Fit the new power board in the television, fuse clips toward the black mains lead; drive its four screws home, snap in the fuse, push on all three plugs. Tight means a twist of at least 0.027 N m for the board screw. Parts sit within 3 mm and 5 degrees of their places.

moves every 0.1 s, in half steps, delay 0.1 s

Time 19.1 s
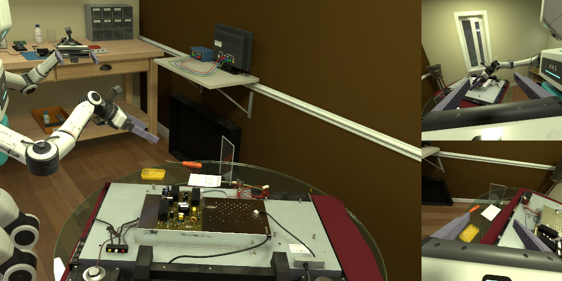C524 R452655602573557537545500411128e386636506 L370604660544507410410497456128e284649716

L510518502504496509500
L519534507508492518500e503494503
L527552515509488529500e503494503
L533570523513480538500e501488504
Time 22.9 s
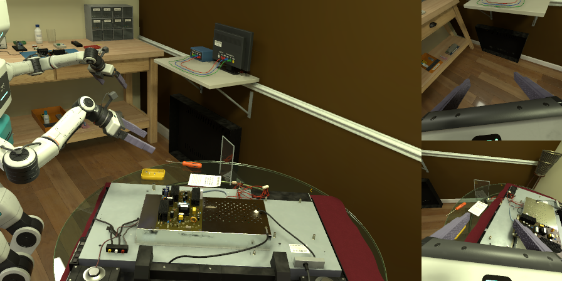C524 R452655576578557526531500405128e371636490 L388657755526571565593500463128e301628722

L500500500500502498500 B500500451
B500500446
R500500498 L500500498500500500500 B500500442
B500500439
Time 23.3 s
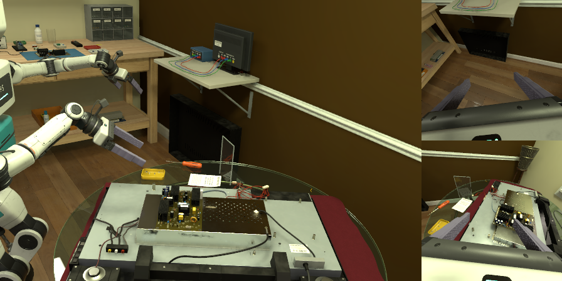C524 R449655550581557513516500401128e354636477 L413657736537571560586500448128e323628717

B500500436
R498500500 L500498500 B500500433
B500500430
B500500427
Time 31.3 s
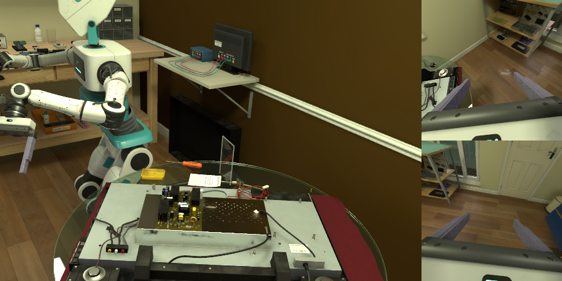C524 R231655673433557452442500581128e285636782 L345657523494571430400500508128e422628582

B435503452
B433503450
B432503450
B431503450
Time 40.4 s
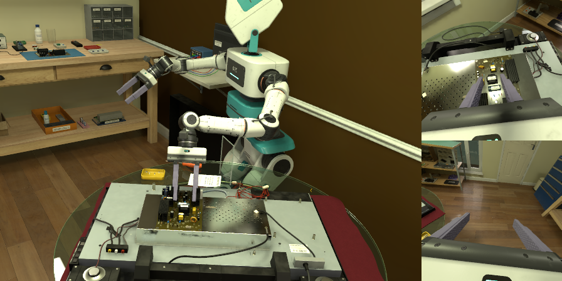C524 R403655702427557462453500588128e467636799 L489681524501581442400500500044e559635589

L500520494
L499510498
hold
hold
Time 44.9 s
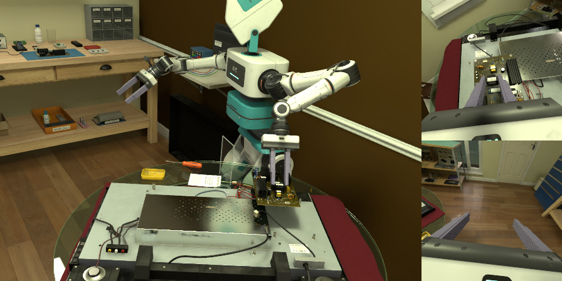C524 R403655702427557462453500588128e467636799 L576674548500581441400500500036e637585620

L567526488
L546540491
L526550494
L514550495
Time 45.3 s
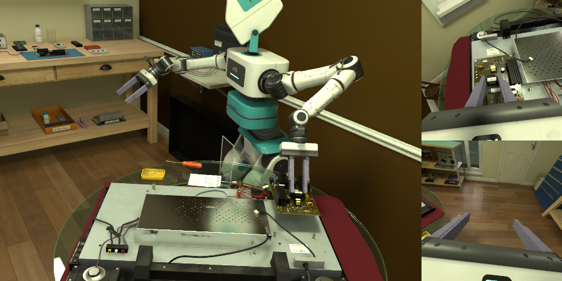C524 R403655702427557462453500588128e467636799 L590682545500581441400500500036e640587622

L507540498
L502528499
L502514500
hold
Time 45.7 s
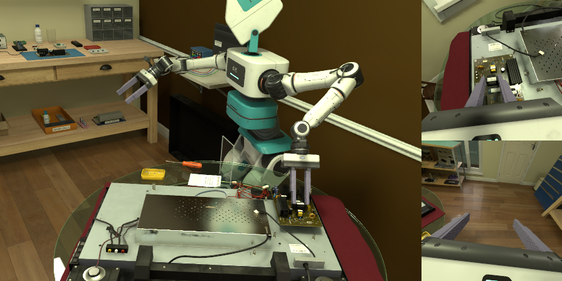C524 R403655702427557462453500588128e467636799 L591690544501581441400501500036e640591619

hold
hold
hold
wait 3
L491500494
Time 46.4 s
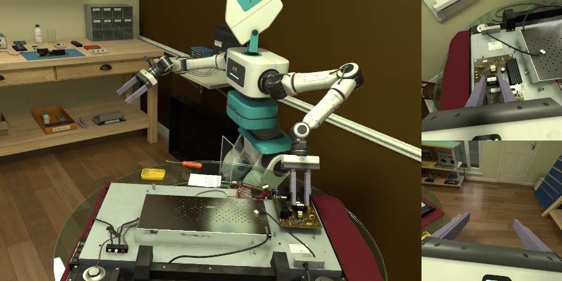C524 R403655702427557462453500588128e467636799 L591691544501581441400501500036e640591619

L484502484
L479502478
L479502478
L482500481500500502500
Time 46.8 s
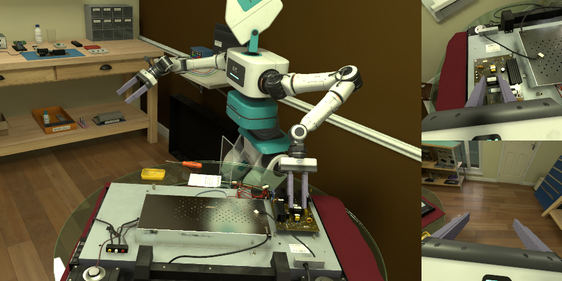C524 R403655702427557462453500588128e467636799 L587692540501581441400501500036e637593614

L485500484
L490498491
hold
hold
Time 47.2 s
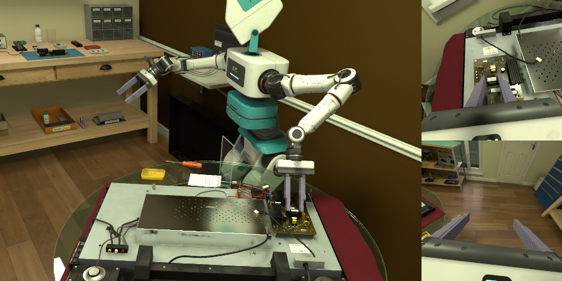C524 R403655702427557462453500588128e467636799 L585692537500581441400500500036e636594612

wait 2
L500502500
L500504500502498500500
L500504502
L500502502
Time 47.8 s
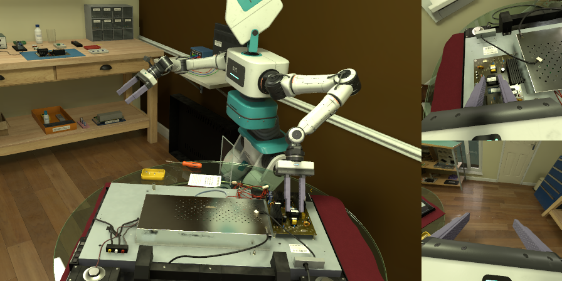C524 R403655702427557462453500588128e467636799 L585693537501581442400500499036e635595611

L500502502
hold
hold
L500498500
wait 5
L500498502
hold
L500500500500500500510
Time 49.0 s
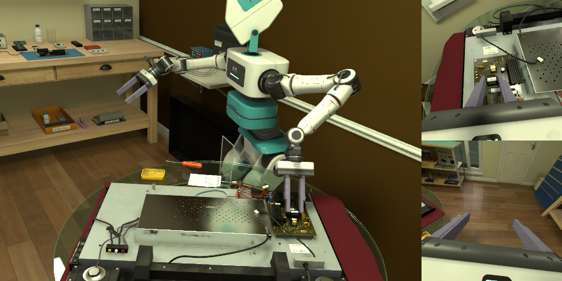C524 R403655702427557462453500588128e467636799 L585693537501581441400500499036e635595611

L500500500500500500508
hold
hold
hold
hold
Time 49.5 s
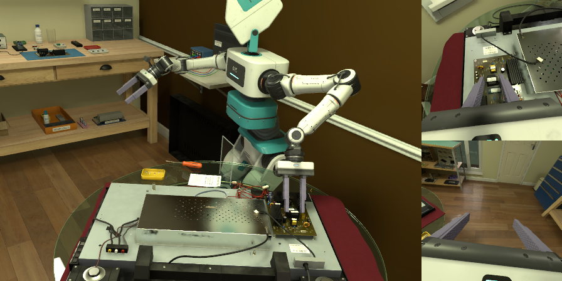C524 R403655702427557462453500588128e467636799 L585693537501581441400500499044e635595611

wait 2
L499480504
L498460508
L489448512502502500500
L470450511504506501500
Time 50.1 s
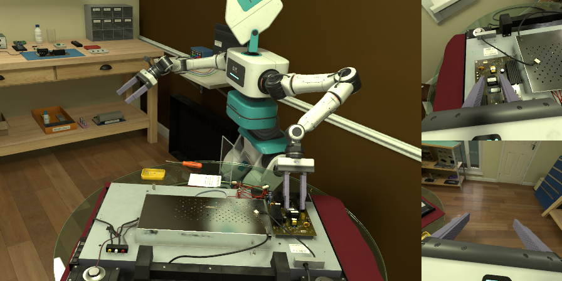C524 R403655702427557462453500588128e467636799 L585687538501581441400500499044e636592614

L436470507506512501500
L406492503510518502500
L392502504512520503500
L390502510512520501500
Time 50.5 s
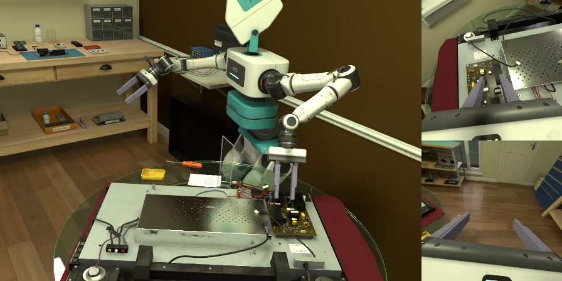C524 R403655702427557462453500588128e467636799 L569682540494584447400499509044e631594608

L391502516512522501500
L391502522512522501500
L394500527510520500500
L397498532511520499497
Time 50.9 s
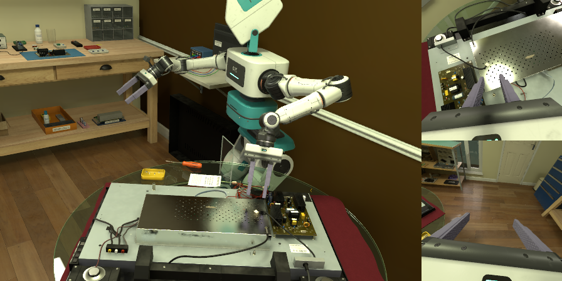C524 R403655702427557462453500588128e467636799 L544682544486589457403497525044e620602597

L398498538511522499500
L401500543511520499482
L403502548511520497500
L404502552511520497484
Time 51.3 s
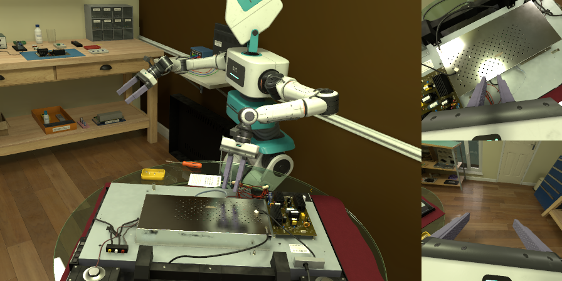C524 R403655702427557462453500588128e467636799 L522682553482593467408496540026e606614588

L407500557509520496500
L413500561509520496500
L416500565509520496500e418542490
L418502570510520494500e415534495
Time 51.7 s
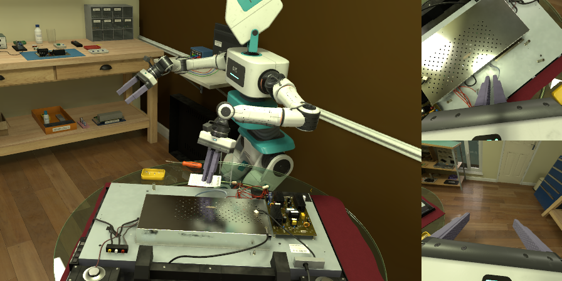C524 R403655702427557462453500588128e467636799 L502682567481596478415495553009e588626585

L421502575508520494500
L427504579508520494500
L432504582508520492500
L436504583508518492500
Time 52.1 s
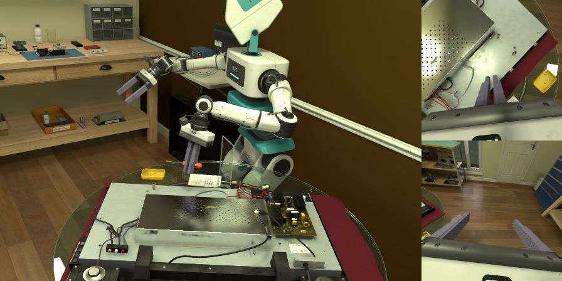C524 R403655702427557462453500588128e467636799 L486683584483598487424496565009e568632586

L439508586506518491500
L443514589506520491500
L448518592506520491500
L454522594504518491500
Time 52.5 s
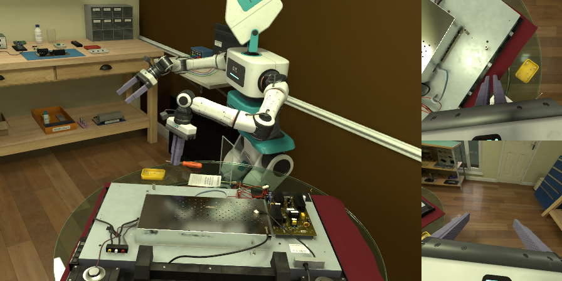C524 R403655702427557462453500588128e467636799 L472685603489599494435497576009e549636593

L460528593504518493500
L465536592504518493500
L470540587504516491500
L474540578504516493500
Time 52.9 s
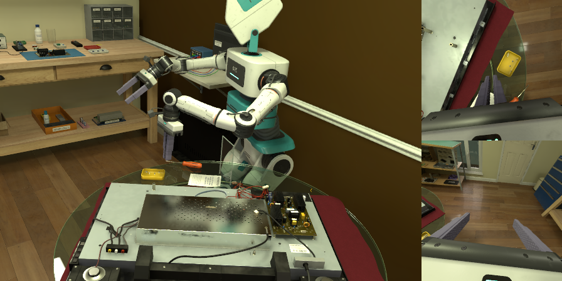C524 R403655702427557462453500588128e467636799 L464692624496600498445499584009e535640602

L483532560501512494500
L490520541501508496500
L493510521
hold
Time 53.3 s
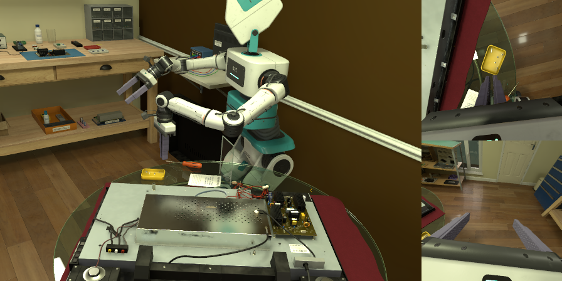C524 R403655702427557462453500588128e467636799 L461698636500600499452501588009e529642608

L500500500
hold
hold
hold
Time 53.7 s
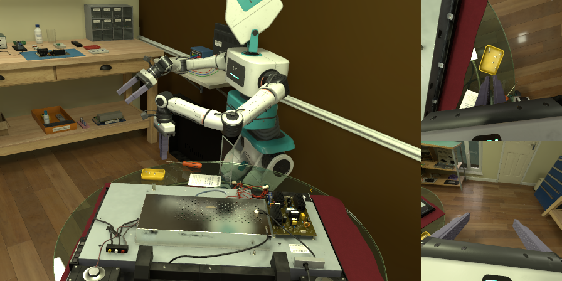C524 R403655702427557462453500588128e467636799 L460698636500600500452500588009e529642608

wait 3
L490516498500510500500
L481534495500522500500
L474546496500528500500
L472548495500528500500
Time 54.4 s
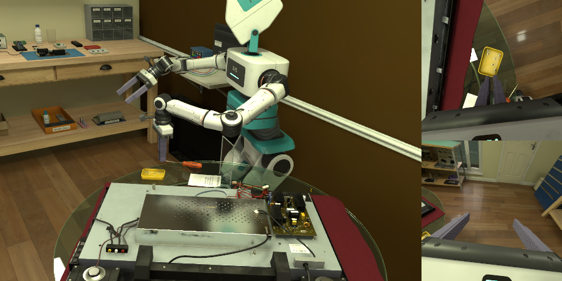C524 R403655702427557462453500588128e467636799 L458703635500600500462500593009e527643610

L476538496500524502500
L484526498500518502500
L492512498
hold
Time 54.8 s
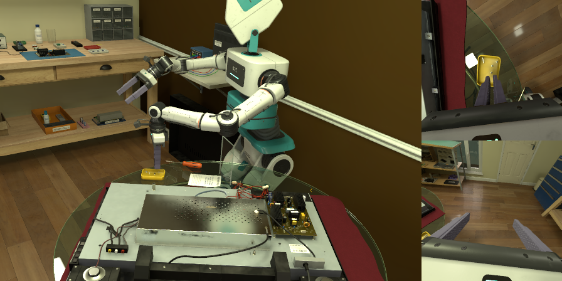C524 R403655702427557462453500588128e467636799 L453711635500600500477500597009e525644613

L500500500
hold
hold
hold
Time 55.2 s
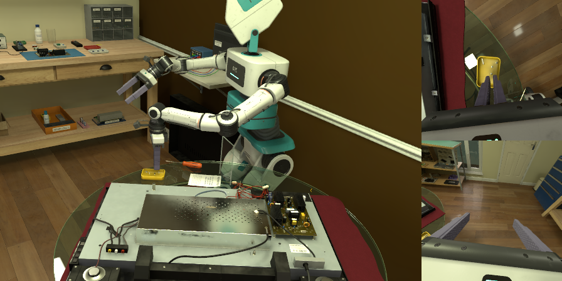C524 R403655702427557462453500588128e467636799 L453711635500600500477500597009e525644613

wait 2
L492508498
L484516496
L488520497
L496520499
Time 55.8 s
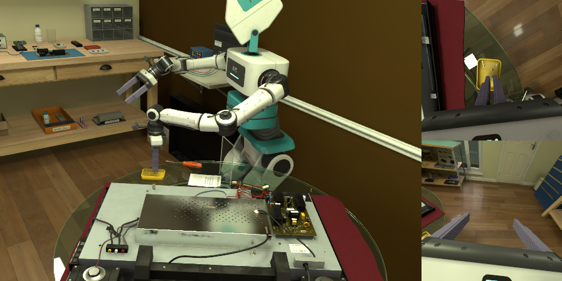C524 R403655702427557462453500588128e467636799 L451714634500600500477500597009e524644615

L500520500
L500518500
L500510500
hold
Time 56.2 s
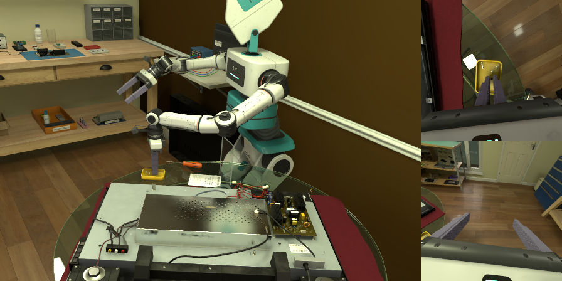C524 R403655702427557462453500588128e467636799 L451717634500600500477500597009e524646616

L500500500
hold
hold
L500500500500500500491
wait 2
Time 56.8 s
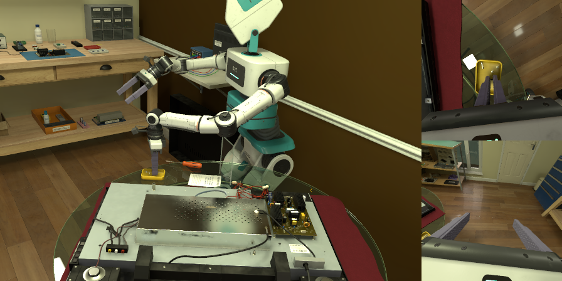C524 R403655702427557462453500588128e467636799 L451717634500600500477500597005e524646616

hold
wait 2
L500478500
L499456496
L501438478498500508500
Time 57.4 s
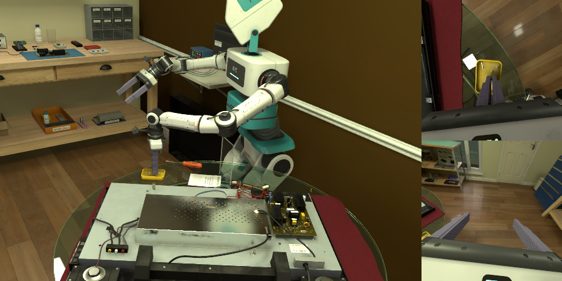C524 R403655702427557462453500588128e467636799 L451714634500600500477500597005e524644615

L504432458494502515500
L508428436493502521500
L509430424490502522500
L513438415487502526500
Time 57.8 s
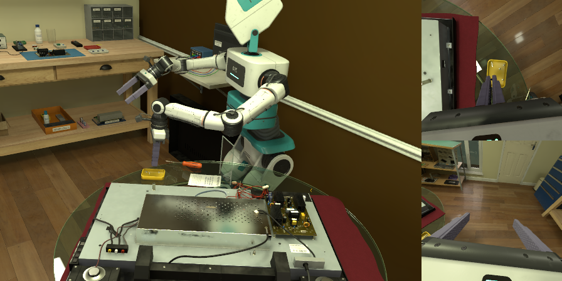C524 R403655702427557462453500588128e467636799 L452699623487599495478502598005e534639602

L517444409485502525500
L522454404484502525500
L526460403482502524500
L533470401478500521500
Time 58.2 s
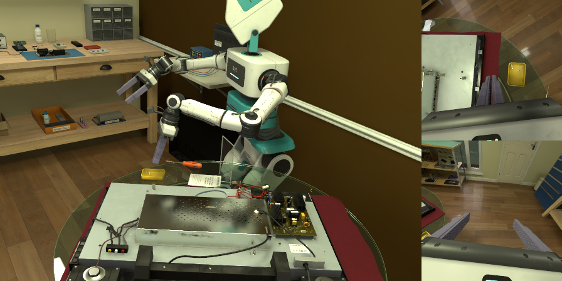C524 R403655702427557462453500588128e467636799 L456687603467593484479509597005e552635591

L539476401477500517500
L545480402478500513500
L549486403477498509500
L554492406478498507500
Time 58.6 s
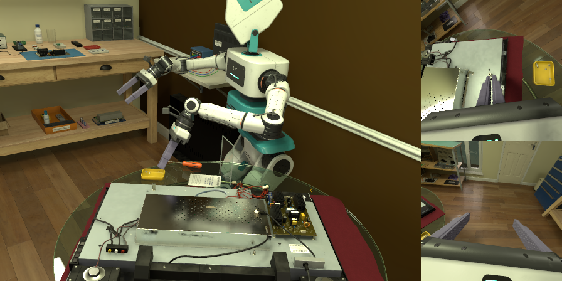C524 R403655702427557462453500588128e467636799 L465682581456584469477523594005e570632586

L560496410479498503500
L565496411482498498500
L569498414485496494500
L572500419488496491500
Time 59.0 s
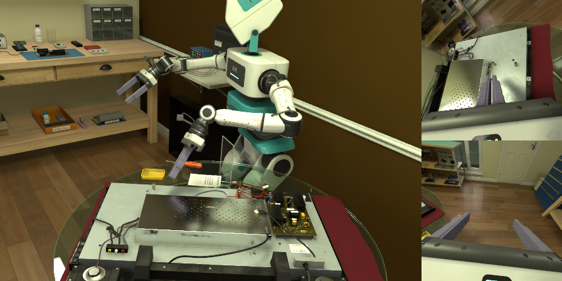C524 R403655702427557462453500588128e467636799 L479681561456578456475537590005e585627584

L577500422490498489500
L582502426495498486500
L585502431498496483500
L588502435503496480500
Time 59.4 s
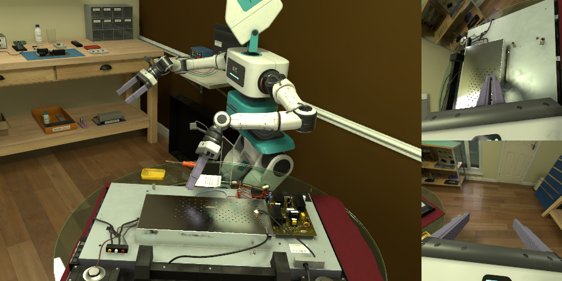C524 R403655702427557462453500588128e467636799 L496681543464579450477544587005e596622586

L591504440505498479500
L594506445509498480500
L595506450513498481500
L598506454517500480500
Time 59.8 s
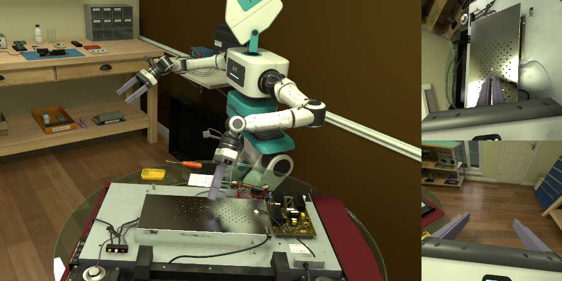C524 R403655702427557462453500588128e467636799 L516682530477586454483543589005e603617587

L599506459521500481500
L601506466523502481500
L602506470527502484500
L604504472529502484500
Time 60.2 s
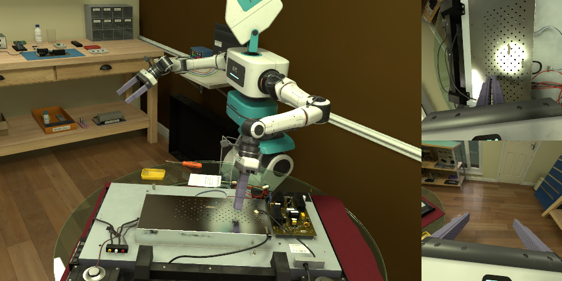C524 R403655702427557462453500588128e467636799 L539683522490595470489529595005e605616588

L602502478530502487500
L599500484530502489500
L592498486529502491500
L564508493520502493500
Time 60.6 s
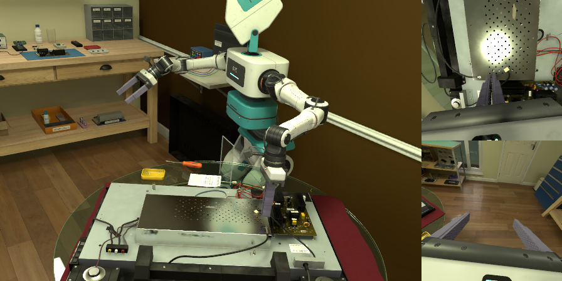C524 R403655702427557462453500588128e467636799 L561683517497600493492507599005e599619586

L531518500509500496500
L513512499501500496500
hold
hold
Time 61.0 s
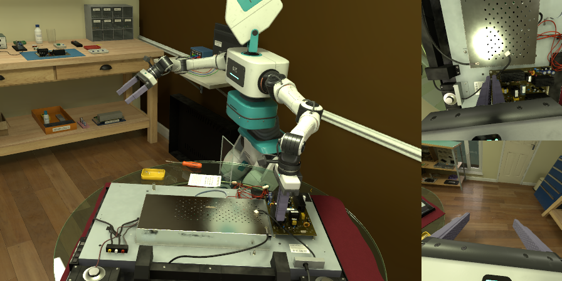C524 R403655702427557462453500588128e467636799 L567686516500600500492500600005e597620586

hold
hold
hold
L494508484
L488516472
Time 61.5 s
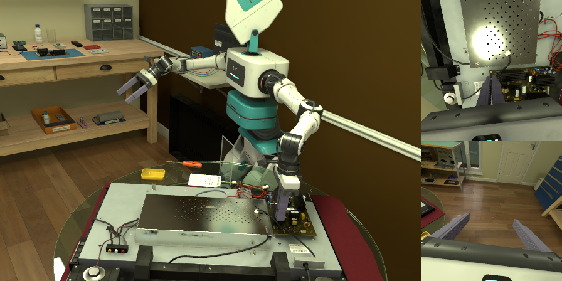C524 R403655702427557462453500588128e467636799 L567686515500600500492500600005e594621585

L487528478
L493536486
L500540494
L500538500500500500500
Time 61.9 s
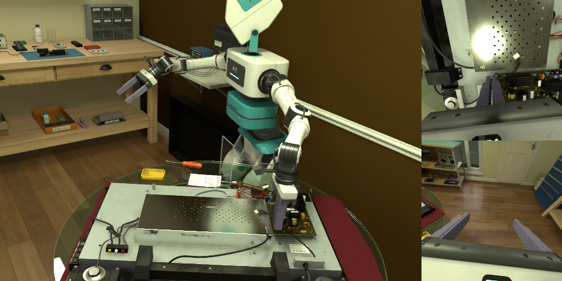C524 R403655702427557462453500588128e467636799 L565694512500600500492500600005e586624584

L500526508
L499512514
L500504516
L500502516
